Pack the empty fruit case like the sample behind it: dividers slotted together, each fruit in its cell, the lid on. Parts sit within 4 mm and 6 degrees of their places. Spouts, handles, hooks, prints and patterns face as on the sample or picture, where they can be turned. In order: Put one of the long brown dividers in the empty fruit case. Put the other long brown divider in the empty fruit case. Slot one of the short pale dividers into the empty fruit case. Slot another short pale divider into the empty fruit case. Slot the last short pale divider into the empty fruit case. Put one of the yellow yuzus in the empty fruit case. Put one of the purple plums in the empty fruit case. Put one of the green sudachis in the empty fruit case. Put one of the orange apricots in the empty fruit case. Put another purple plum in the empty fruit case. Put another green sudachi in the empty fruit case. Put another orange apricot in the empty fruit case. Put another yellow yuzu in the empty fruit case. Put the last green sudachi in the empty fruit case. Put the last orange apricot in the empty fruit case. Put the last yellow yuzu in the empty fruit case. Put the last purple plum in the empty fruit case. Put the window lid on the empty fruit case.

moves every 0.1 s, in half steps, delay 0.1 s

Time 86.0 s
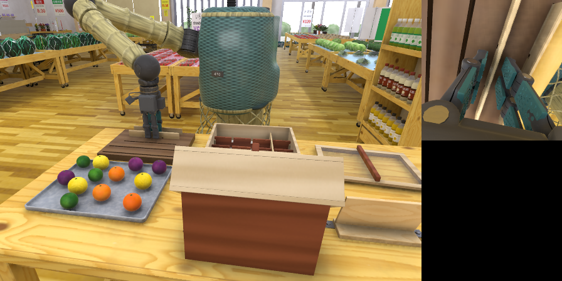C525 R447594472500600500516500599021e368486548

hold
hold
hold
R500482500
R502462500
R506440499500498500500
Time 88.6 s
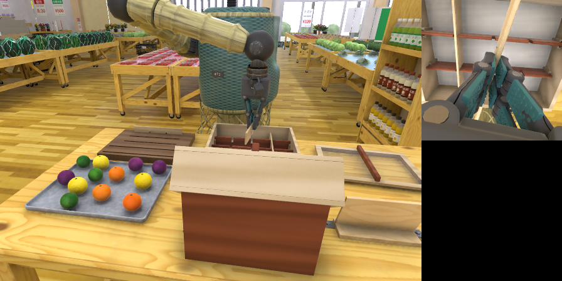C525 R535575447500600500407500536004e429488497

hold
hold
hold
R498500500
hold
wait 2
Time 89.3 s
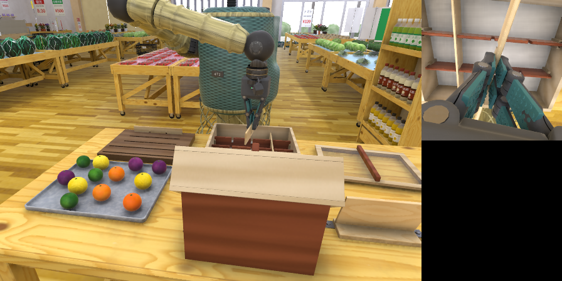C525 R534575447499600500407499536004e429488497

R500512500500496500500
R500524500500492500500
R500530500500482500500
R500530500500474500500
R500530502500476498500
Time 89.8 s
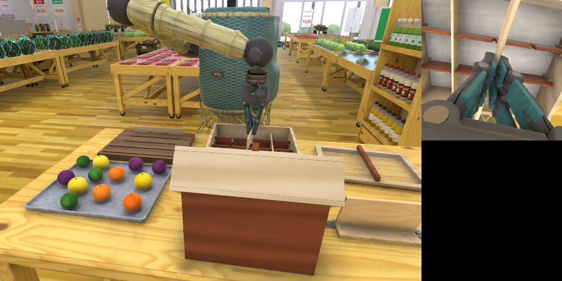C525 R534580447499600500404499526004e429491496

R500530502500482498500
R500532500
R500534500
R500534500
R500532500
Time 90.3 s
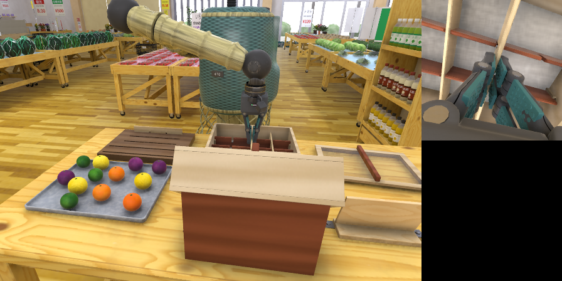C525 R534589447500600500401500516004e429497494

R500526500
R500520502
hold
hold
hold
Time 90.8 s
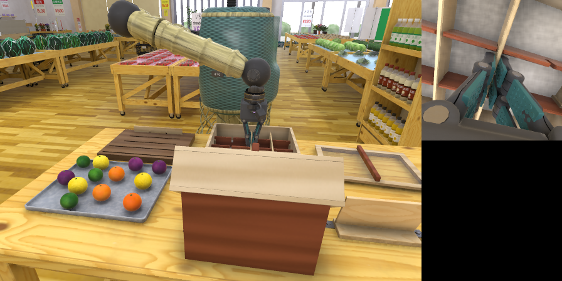C525 R534593447500600500401500516004e429499493

R500502500500500500510
hold
hold
hold
R502494500
R502476500
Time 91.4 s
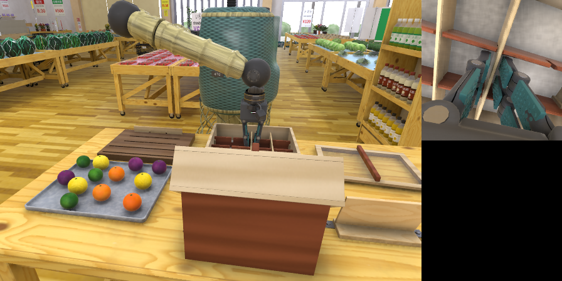C525 R534594447500600500401500516016e429500493

R496454502
R477432511500512500500
R452426520500526500508
R418450534500542500500
R391482546500556500500
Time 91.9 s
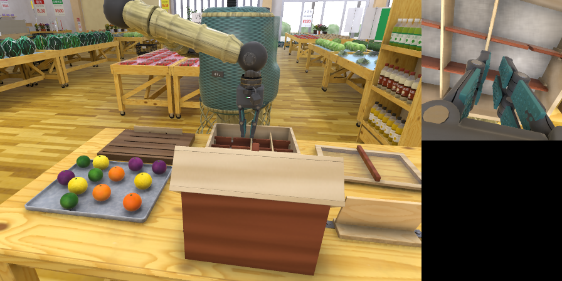C525 R529581449500600500403500525016e423491498

R379498551502562500500
R378500553502564502500
R380502553502566502500
R379500551502566500500
R377500551502564500500
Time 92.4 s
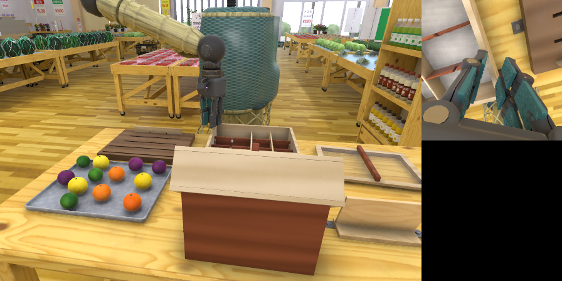C525 R498578463500600499432501574024e397483517

R379500551502562502500
R379500551502564502500
R383500551500564502500
R385506549500560502500
R399514545502554502500
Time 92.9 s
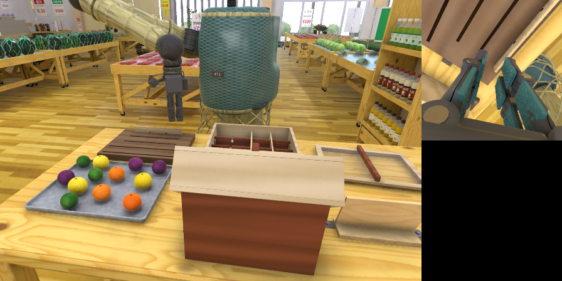C525 R464578477500600499486501599024e374478544

R431524529502538502500
R466532514500518502500
R488522503500506502500
R498508500
hold
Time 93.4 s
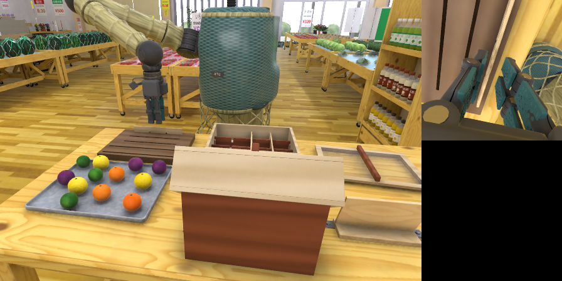C525 R448584483500600500516500599024e365481557

R500500500500500500500
R500502500
R502514500
R502526500
R502532498
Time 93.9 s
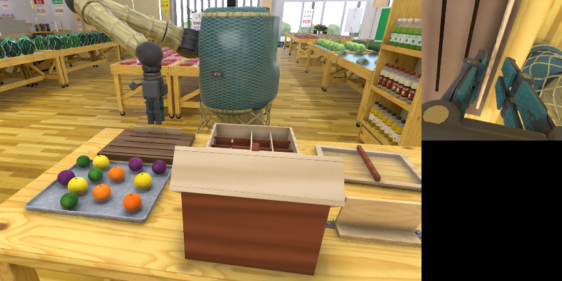C525 R448585484500600500516500599024e365481557

R500532500
R500530500
R502524500
R502512500
hold
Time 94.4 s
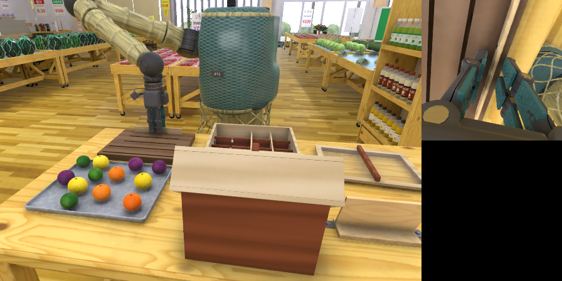C525 R448594483500600500516500599024e365485553

hold
R500500500500500500476
hold
hold
hold
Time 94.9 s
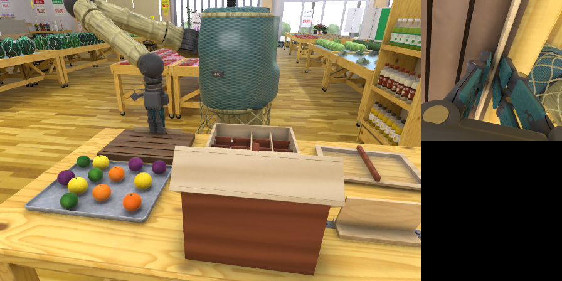C525 R448594483500600500516500599004e365485553

hold
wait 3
R500482500
R502462500e498488514
R506440497500498500500
R513428494500492500500
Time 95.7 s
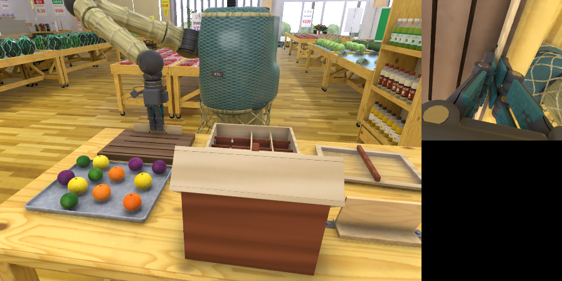C525 R448590483500600500516500599004e365484555

R540424481502478500500
R568434465502462500500
R591460452500450502500
R602486449500442500500
R606498448500440500500
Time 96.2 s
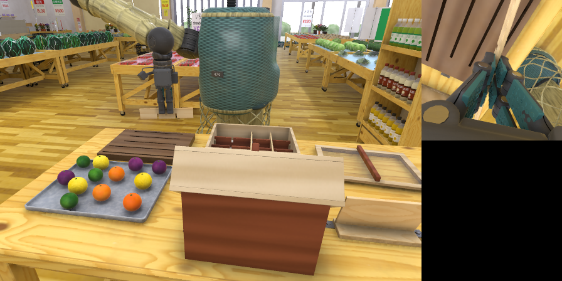C525 R462573477499600500489500599004e374475547

R606500447500440498500e563520408
R606502447498440498500
R606502448498440498500
R606500448498440498500
R606502448500440500500
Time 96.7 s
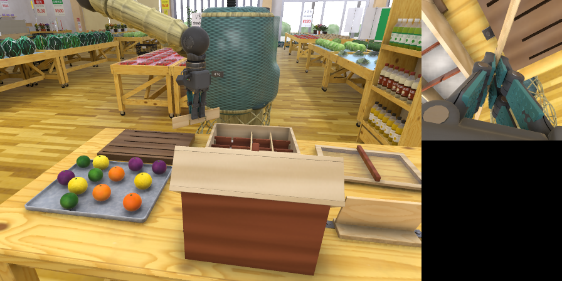C525 R491573463499600500437499578004e393479522

R597504452500446500500
R585506457498452498500
R561510470498464498500
R538514481498478498500
R517510490498490500500
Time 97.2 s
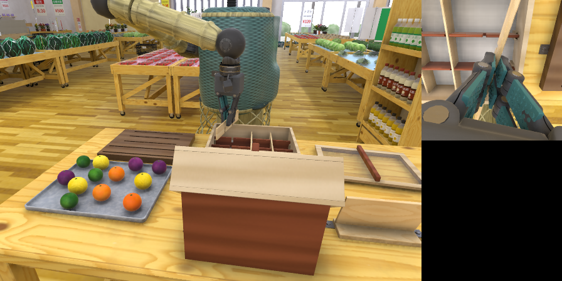C525 R515574451499600500408499540004e413485505

hold
R498500500500500500500
hold
R500502500
R500512500500498500500
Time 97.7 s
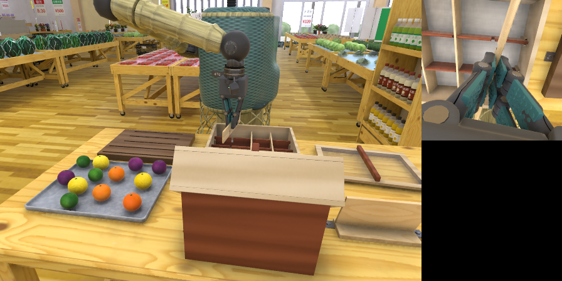C525 R517575450499600500407500536004e415487504

R500524500500492498500
R500528500500482498500
R500528500500474500500
R500530500500476500500
R500532500500482500500
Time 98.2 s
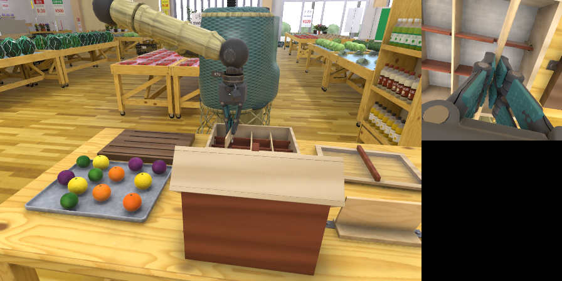C525 R517581450500600500403500524004e414491502

R500532500500490500500
R500532500
R502532502
R500532500
R500526500
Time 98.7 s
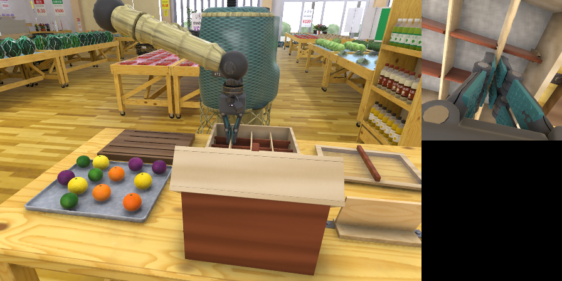C525 R517589450500600500401500515004e415496501

R500520502
R500512500
hold
hold
hold
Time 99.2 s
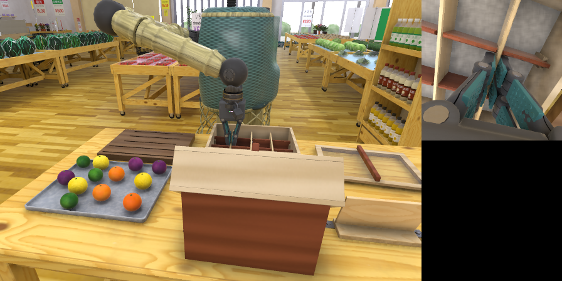C525 R517594450500600500401500515004e415498500

R502502500500500500510
hold
hold
hold
R500486502
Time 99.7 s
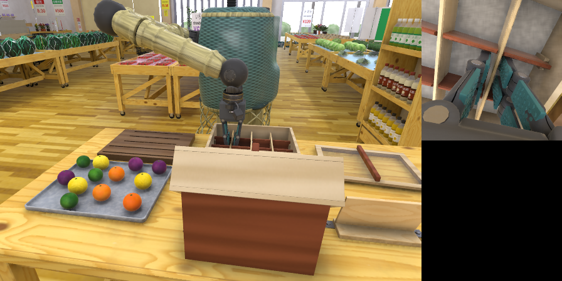C525 R517594449500600500401500515016e415499500

R500466502
R491444495500508500500
R478426485500522500500
R458436471502542500536
R438468455502564500500
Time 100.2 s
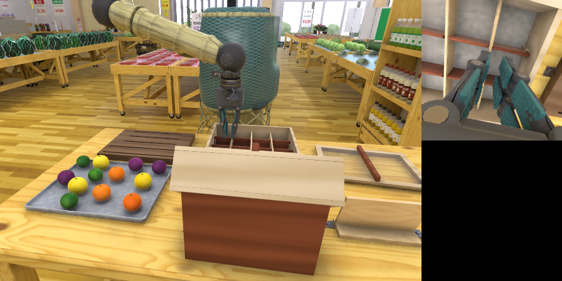C525 R513580446500600500405500532017e412490504

R423494445500578500500
R418502442500582500500
R418502442500582502500
R420502443500580502500
R420502443500582500500
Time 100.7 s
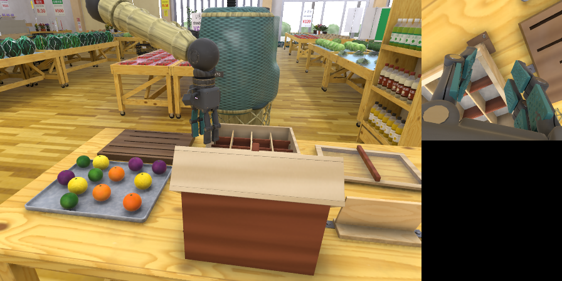C525 R493579432500600501447500585052e407488508

R420502443500582500500
R420502443500582502500
R420502443500582502500
R420504443500582502500
R418502444498582502500
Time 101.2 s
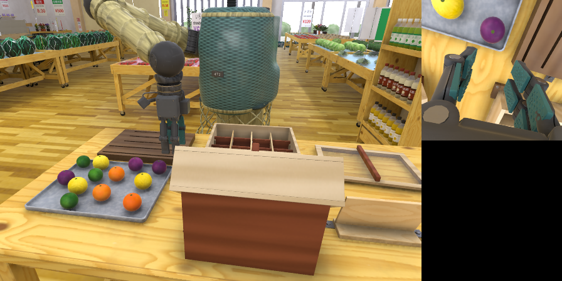C525 R471580416500600501522499597052e404488510

R421508445498580502500
R425514445500578500500
R440524457500562500500
R463530474498538502500
R485524490498518502500
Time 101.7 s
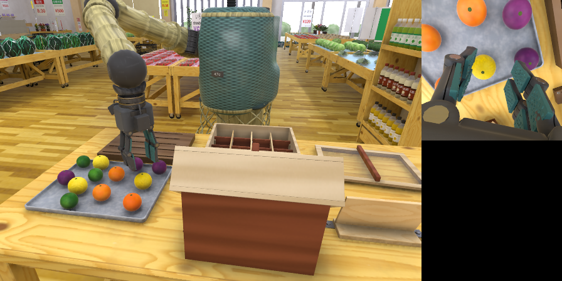C525 R452584403501600501578499562052e405491508

R498510496
hold
hold
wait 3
R502500500
hold
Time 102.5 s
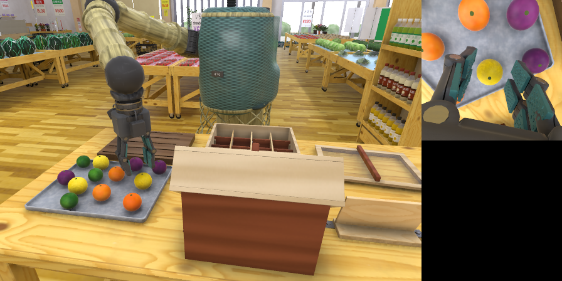C525 R451586402500600500581500559052e405493507

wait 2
R500502502
R500506502
R502510500
R502512500
R502512500
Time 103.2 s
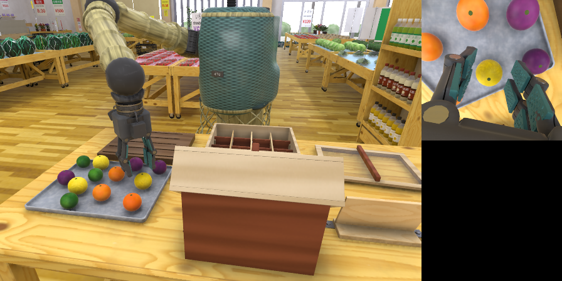C525 R451587402500600500581500559052e405493507

R500510502
R500510502
R500510500
R500510500
R500510500
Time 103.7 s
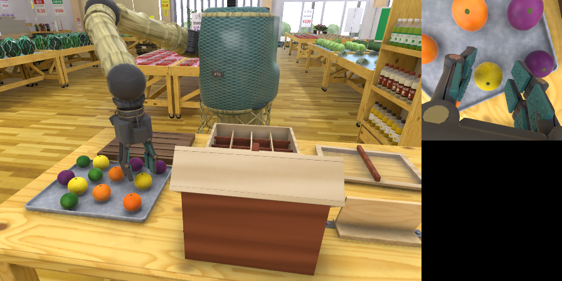C525 R451590402500600500581500559052e405495506

R500510500
R502510500
R502508500
R500504500
hold
